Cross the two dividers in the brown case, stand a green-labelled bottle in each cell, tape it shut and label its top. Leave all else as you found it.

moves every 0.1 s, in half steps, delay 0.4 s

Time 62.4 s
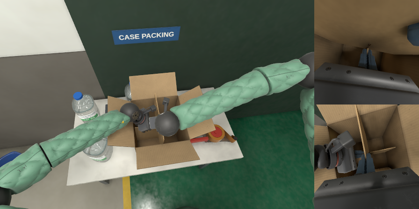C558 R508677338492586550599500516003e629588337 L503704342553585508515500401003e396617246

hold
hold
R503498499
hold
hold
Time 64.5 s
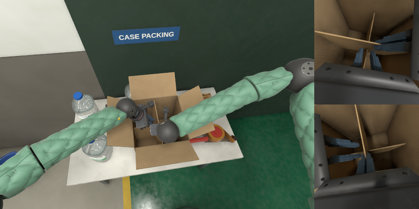C558 R508694337487586549598506517003e628598340 L501691342554583509515501401022e394614241

R504502498499500502523e498514503 L420436523500478500500
L407460525500480500500
L398482528501480498500e486514473
R501498498 L398494528501482498500e489516479
L395496529502482501500e491516485
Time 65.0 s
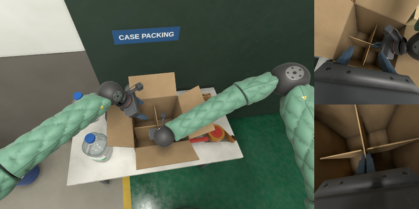C558 R508706337493586550599499516003e622604342 L488663345552584517530501405075e392604229

L396496527502482501500e493514489
L398496528501480498500
L396496527501480498500
L396496527502482501500
L393496528502482501500e500508507
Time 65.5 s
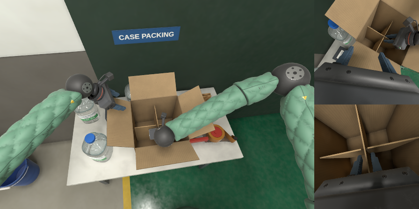C558 R508705337492586550599500516026e622604342 L460658352549583526547501412075e388607219

L396496527501480498500e502506513
L396496527501480498500e503508518
L399500527502482501500e504510524
L398506528502482501500e505512529
L401516526502480501500e505514529
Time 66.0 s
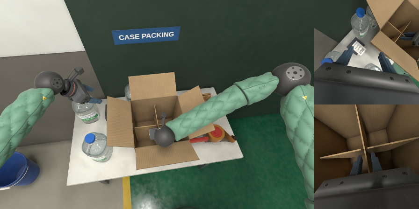C558 R508705337492586550599500516026e622604342 L430658360545582535561501421075e386610215

L412540523500480500500e505522529
L427560518501480498500e504528528
L447560514503484499500
L463550510502488501500
L483526504
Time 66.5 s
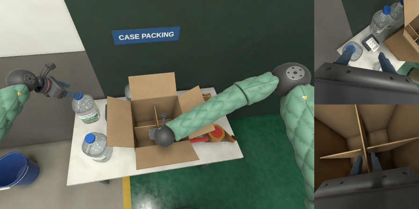C558 R508705337492586550599500516026e623604342 L401660368538581543575500434075e386612216

hold
L502494497
hold
R501494498 L504500500
R502472497 L509514508
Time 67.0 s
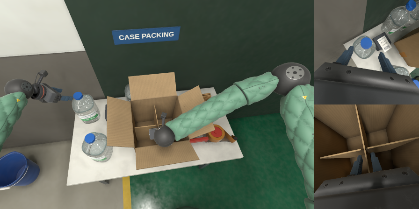C558 R508705337492586550599500516026e623604342 L387675372534581548582500443075e385617219

R504446493 L516530519500498500497
R506420490502498501500e514460490 L524548529
R509402489503496502493e521446485 L528558534
R516392493505490503500e535444482 L528556531500500500497
R522396499508484505490e550456484 L522546525502500501493
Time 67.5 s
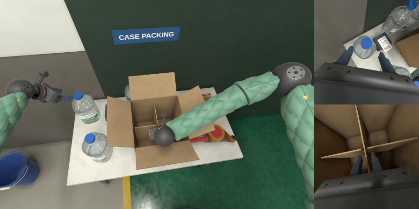C558 R508703337492587550599500516026e623603341 L387676373533581549582500443075e386618220

R528398504512480507500e567460483 L521534520
R538398507514478508492e581464480 L517524515500500500460
R556412512515476510500e603482482 L509512508500500500460
R575432516515474510500e623498480 L504502500500500500460
R587460519513474510500e634516477 L504502500500500500490
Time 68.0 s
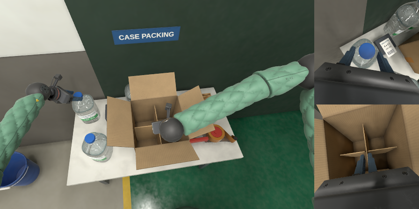C558 R511678336486584552597502523008e633588337 L393691381533581549583500444065e388622229

R595480521513476510500e638534475 L504502500500500500490
R599492522514478508500e641546470 L504502500500500500490
R601496520514478508500e645552460
R600496517512478507500e639556450
R602494518512478507500e638558437
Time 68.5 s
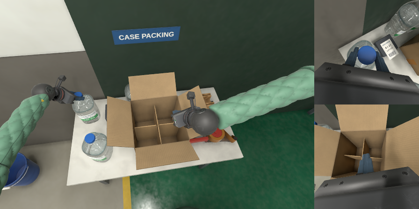C558 R527658339466575557589506545000e665582330 L394695383533581549583500444047e389624232

R599494519511478509500e634560428
R599496519513478510500e628564419
R599498519514478508500e615564414
R600506517514476508500e609566405
R590526514514476508500e592568413
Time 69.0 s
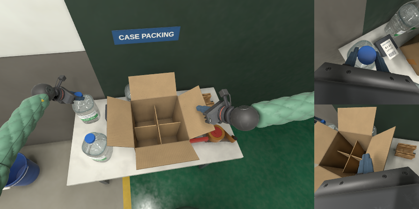C558 R554657345448564557577505564000e706595316 L394695383533581549583500444047e389624232

R577548513514478508500e568564429
R555556510509482508500
R535548505506486506500
R516526501503492502500
hold
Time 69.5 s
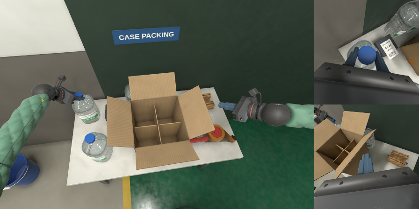C558 R580659350432553551561502579000e739613290 L394695383533581549583500444047e389624232

hold
hold
R503498499
R503498499 L506490501
L506472501
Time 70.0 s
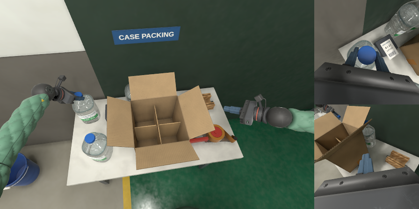C558 R589669352424547545552500586000e746622281 L394695383533581549583500444047e389624232

L506442501e508480514
L506408499e508466510
L503378495
L500362488
L501360491
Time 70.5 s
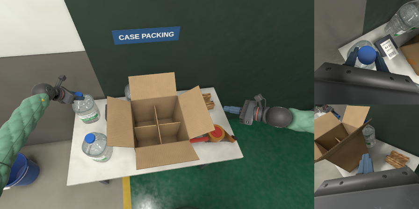C558 R589669352424547546552500586000e747622281 L395694384533581548583500444047e389624233

L500370496e513464520
L500380500e516464524
L502378501e517466522
L502376497e517464525
L501374494502498501500e520460524
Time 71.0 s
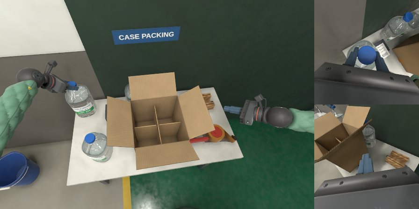C558 R589669351424547546552500586000e747622280 L395668383533581548583500444047e390613230

L504376493502492501500e521458523
L503378495502484501500e522454521
L502376497503476499500e523452516
L502376497503472499500e525448516
L514388492500470500500e526448511
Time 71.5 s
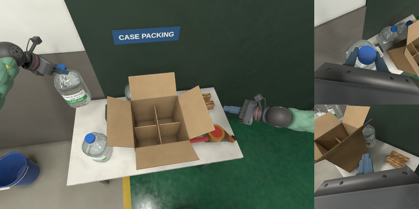C558 R588669352424547546552500586000e747622281 L394638384533581548583500444047e392602230

L536400487500466500500e524446503
L563428478503466499500e516452489
L588458472503468499500e513460487
L600480468501470498500e515462488
L603488467499472497500e513474498
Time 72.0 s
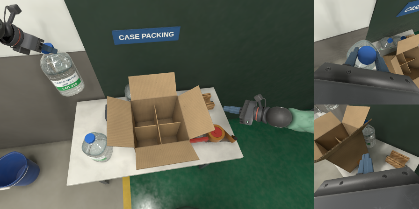C558 R589669352424547546552500586000e747622281 L395609384521581554593500464047e397588228

L603486467500472500500e512482507
L600486468500472500500e519472512
L603486467503470499500
L601484466501470498500e524476526
L601484466500470500500
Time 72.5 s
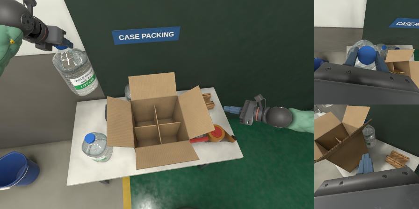C558 R589669352424547546552500586000e747622281 L418602378503581558600500495047e399577220

L603486467500470500500
L604484466502470501500
L602486465502470501500
L599486465500470500500e561444542
L602486465500470500500e569440545
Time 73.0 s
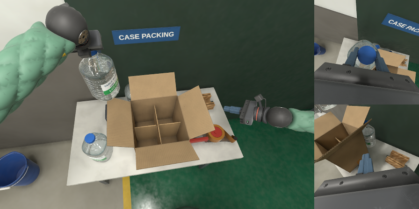C558 R589669352424547546552500586000e747622281 L444602370487581557597500523047e404569221

L599492465501470498500e570446546
L597502466502470501500e574452551
L575526471502474501500e564468552
L542558481500478500500e544490551
L512568489500482500500e524506548
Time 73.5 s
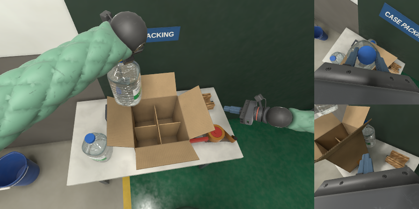C558 R589669352424547546552500586000e747622281 L472602362471581550586500550047e418554228

L497556493501488503500e517510541
L496528495502494501500e513508529
L500506493e511506521
Le508502517
hold
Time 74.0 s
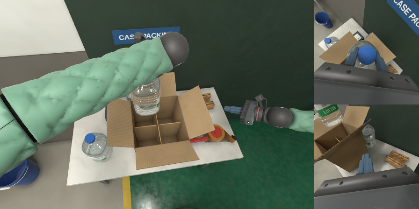C558 R589669352424547546552500586000e746622281 L489615357460582542572500569047e430548238

hold
hold
L498488496502500501500
L494488494
L494488494
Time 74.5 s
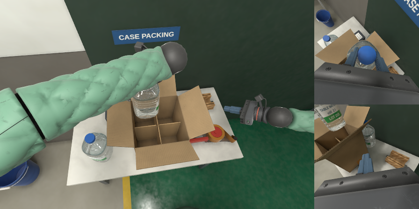C558 R589669352424547546552500586000e747622281 L489620357458581541570500571047e431548240

hold
hold
hold
hold
L499486494
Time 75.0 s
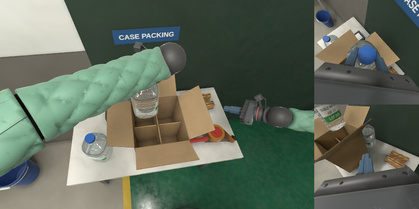C558 R589669352424547546552500586000e747622281 L488621357458581541570500571047e430549240

L497492493
L495514492e490528527
L490538494e474554538
L484554499e478552538
L483558504e491538537
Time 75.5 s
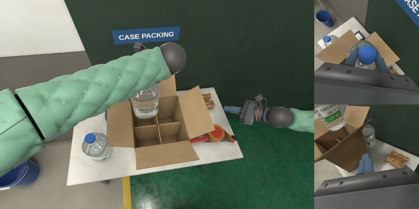C558 R589669352424547546552500586000e747622281 L488621357458581541570500571047e430549240

L492552502e500526533
L499548497e505524534
L501546494e505526534
L503552492e489552540
L503570492e483568546
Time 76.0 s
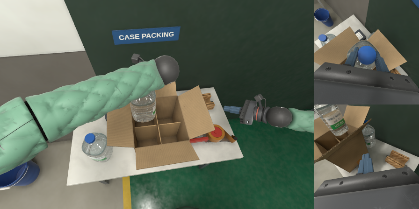C558 R589669352424547546552500586000e747622281 L485634358458581541570500571047e424558245

L503590492500500500500e494562551
L503596495e506548551
L506594494e502560553
L505594492e488584549
L503584492e490582543
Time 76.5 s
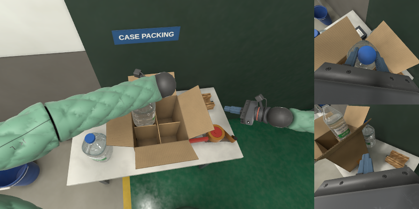C558 R589669352424547546552500586000e747622281 L485653358458581541570500571047e421569252

L500566493e501558536
L501546494e510534530
L503530495e511520524
L503518495e511518521
L501502494e508512514
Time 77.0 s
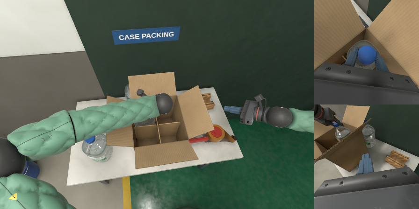C558 R589669352424547546552500586000e747622281 L486682358458581541570500571047e418587263

L498504496500500500519e505508510
hold
hold
hold
hold
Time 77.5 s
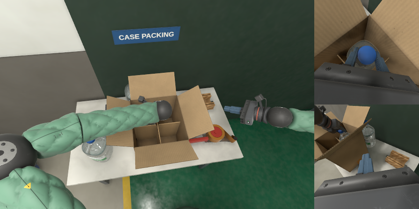C558 R589669352424547546552500586000e747622281 L486693358457580541570500571047e419592267

hold
hold
hold
hold
L499496497
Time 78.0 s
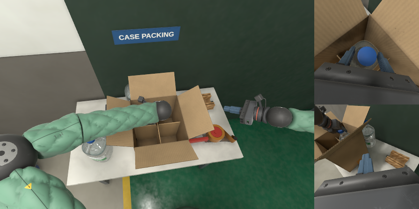C558 R589669352424547546552500586000e746622281 L486694358458581541570500571066e419592267

L500496496
hold
hold
L506472490
L512444484500502500503
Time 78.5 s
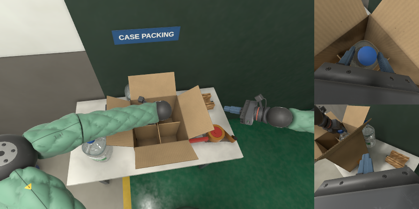C558 R589669352424547546552500586000e746622281 L486693358458581541570500571066e419592267

L512416477500504500500e498464477
L505398473500508500507e491454461
L489394472500518500500e474458439
L470402472500526500503e456478423
L447416464501532498500e437494400
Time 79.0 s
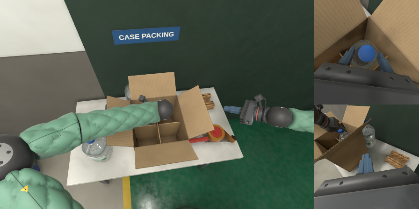C558 R589669352424547546552500586000e747622281 L488688356458581541570500571066e419589265

L429438456501536498500e425516385
L415466447500536500500e421540380
L413486443500532500500e424556380
L411496442500532500500e434566379
L411500442500532500500e440576373
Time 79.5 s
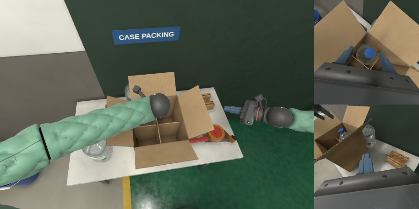C558 R589669352424547546552500586000e746622281 L483662349467581549583500556076e408580244

L412498441500532500500e449584374
L409498439500532500500e457590372
L412498441500532500500e470594385
L410500440500532500500e479608390
L412504441499532502500e488602398
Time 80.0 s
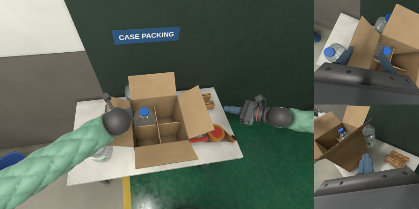C558 R589669352424547546552500586000e747622281 L460658334484581557596500527076e388596207

L415514443499532502500
L429538451500534500500
L444562461500532500500
L460568470499528502500
L475554480499520502500
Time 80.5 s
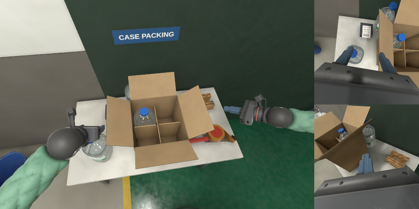C558 R589669352424547546552500586000e746622281 L435659318502581559600500497076e380624171

L490530489500510500500
L500506496
hold
hold
hold
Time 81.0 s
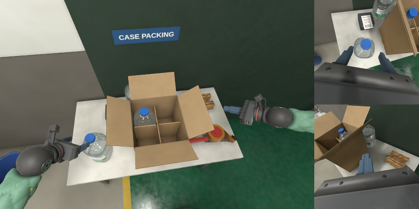C558 R589669352424547546552500586000e746622282 L420673308518581556596500470076e381641155

hold
L503496499
L504496500
hold
L504496498
hold
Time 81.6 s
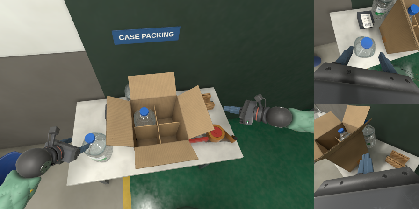C558 R589669352424547546552500586000e746622282 L420675307518581556595500470076e382641154

hold
L505514510
L510532522500502500496
L514550535
L517560541502500501493
L518558539
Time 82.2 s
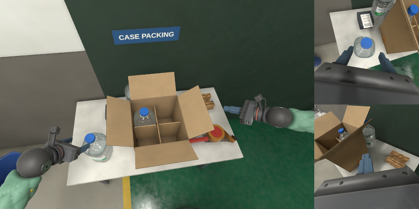C558 R589669352424547546552500586000e746622282 L420675308518581556595500470076e381641154

L515548533500500500495
L511534524
L509524515e495494535
L505512508
hold
